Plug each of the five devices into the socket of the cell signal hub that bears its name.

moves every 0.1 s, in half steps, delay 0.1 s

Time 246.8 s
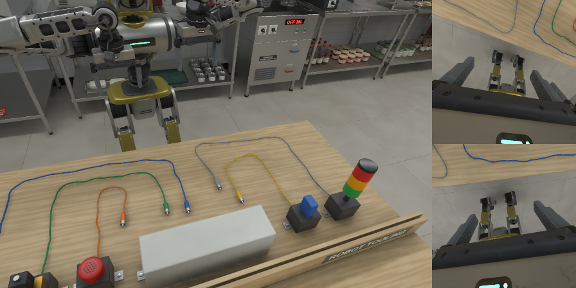C543 R434612433500600500410500456110e365569415 L494594445500600500410500456110e535558501

hold
B505500494
B516500480
B532499463
B545498448
R499502494 L499502494 B551497440
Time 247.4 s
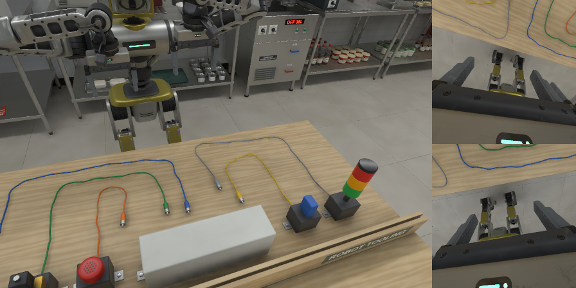C543 R431612425500600500407500463110e362569412 L492594432500600500407500463110e537558489

L498500496 B550497440
B544498448
B532499462
B516499480
L501498506
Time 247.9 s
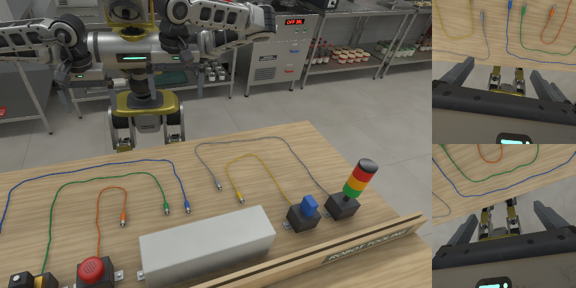C543 R422612404500600500402500480110e351569404 L483594400500600500402500480110e537558444

R501498506
hold
hold
hold
hold
